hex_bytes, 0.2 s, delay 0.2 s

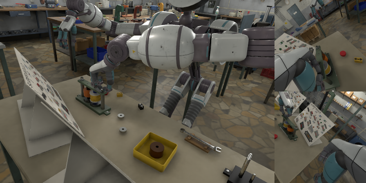R -396 312 1144, 0 100 0, -37 0 -93, 44, tips 21 26 153, 30 90 155, 6 90 154. L -134 402 746, 0 100 -1, 86 0 -51, 0, tips 24 -43 132, 27 -71 135, 9 -56 79. Base. Camera 514, 3 47 88, 100 -7 0

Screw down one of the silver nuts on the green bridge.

800800800800800800A0D8008008008008008008008008008007E7800803803C7CFFF800800800800800800800800800800800800
